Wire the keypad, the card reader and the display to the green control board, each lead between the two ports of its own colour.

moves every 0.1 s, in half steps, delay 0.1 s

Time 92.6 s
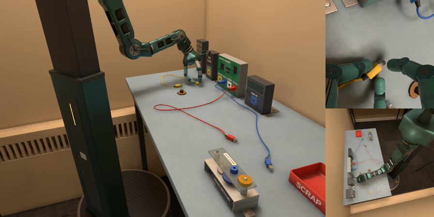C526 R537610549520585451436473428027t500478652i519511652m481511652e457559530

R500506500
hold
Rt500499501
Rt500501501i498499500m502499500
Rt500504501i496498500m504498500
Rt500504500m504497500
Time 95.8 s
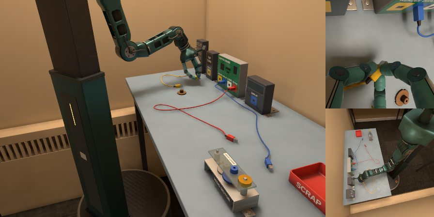C526 R536604549537585462469473409008t500486652i508504650m488507653e452561525

R494504501499446502500t499514492i493495496m516485488
R494504501500446500500t499516491i491494494m518484486
R493504503502446501500t499518490i489493493m520483485
R495504504502446501500t499518490i489493493m520482484
R496502502500446500500t499518490i489493493m520482484
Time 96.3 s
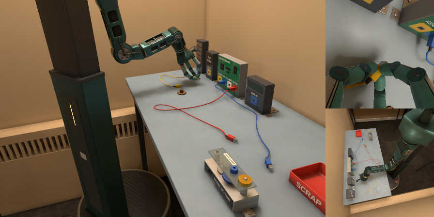C526 R535605551549585484516473405007t500487652i507504650m488507652e448561522

R497504501500446500500t499518490i489493493m520482484
R497504501500450500500t499518490i490493493m520482484
R497506501501456498500t499518490m520482485
R499506502501462498500t499518490i490494494m520482485
R502514501500472500500t499518490m520482484
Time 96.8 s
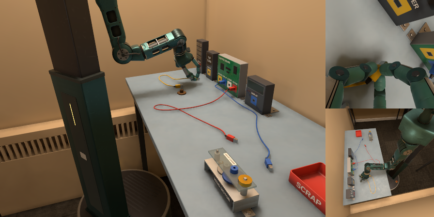C526 R534606552552585506553473420007t500487652i507504650m488507652e449561521

R505520503502484501500t499518490i491494494m519481484
R508522503500492500500t499518489i491494494m519481484
R510518504t499518490m519481485
R511512502t499518490i491494495m519481485
R511508502t499518490i492494495m519481484
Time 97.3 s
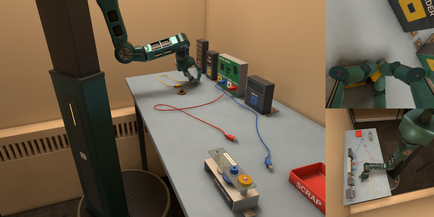C526 R536610553552585511560473424007t500487652i507504650m488507652e452561521

Rt499518490m519481484
Rt498518489i492495495m519481484
R500500500t498518489i493495495m519481484
Rt498518489i493495495m519480484
Rt499514493i495496497m515485489
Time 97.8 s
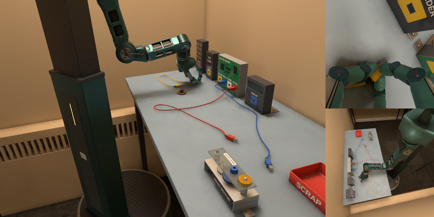C526 R537611553552585511560473424007t500487652i507504650m488507652e453561521

Rt500505498i498499499m505494497
Rt500499500i501500500m499500500
Rt500499500i501501500
Rt500499499i502501500m499501499
Rt500498499i503502500m499501499
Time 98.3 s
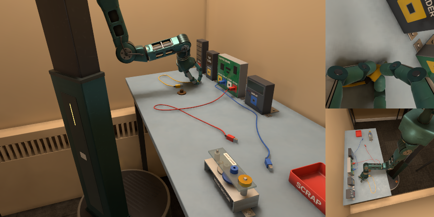C526 R537611553552585511560473424011t500484653i508505650m486508653e453561521

Rt500495500i507504501m496503500
Rt500493500i508505501m495503500
Rt500496500i507504501
Rt500498500i505503501
Ri503502501
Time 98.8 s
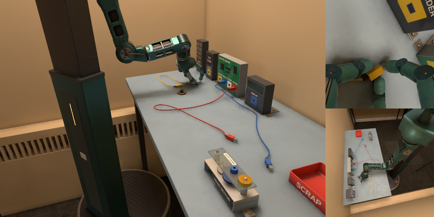C526 R537611553552585511560473424026t500478652i517510651m481511652e453561521

R500496500
R500490500
R500480500
R500472500
R500468500
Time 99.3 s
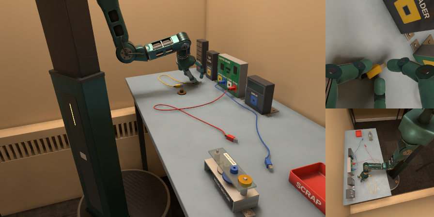C526 R537608553552585511560473424028t500478652i519511652m481511652e453561521

R500468500
R502480501
hold
hold
R500500500
R500498500502502501500t500498500i502501500m498501500
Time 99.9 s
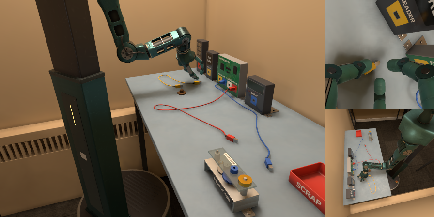C526 R537603553552585511560473424028t500478652i519511652m481511652e454561521

R498492499508510503500
R497484498516522505500
R493478496522534509500
R490474496529540511500
R490468496534546514500
